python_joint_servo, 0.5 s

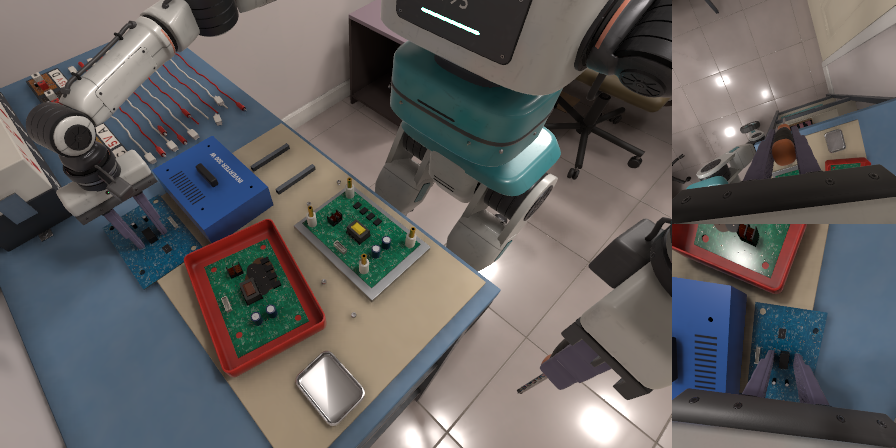R joints 86 20 -97 39 94 -82 -71, 634 -253 24, 0 -1 -100, 100 0 0, 36. L joints 142 64 -125 103 113 -99 114, 406 362 253, 0 0 -100, 98 -18 0, 29. Torso joints 323. Base. Camera 615 302 614, -35 -45 -82, -74 67 -5
right.servo_j([1.501, 0.348, -1.697, 0.675, 1.643, -1.430, -1.246])
right.gripper.move(0.036)
left.servo_j([2.479, 1.117, -2.177, 1.797, 1.978, -1.722, 1.987])
left.gripper.move(0.029)
torso.move(0.323)
base.move(0.000, 0.000, 0.000)

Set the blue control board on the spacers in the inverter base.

right.servo_j([1.501, 0.348, -1.697, 0.675, 1.643, -1.430, -1.245])
right.gripper.move(0.000)
left.gripper.move(0.000)
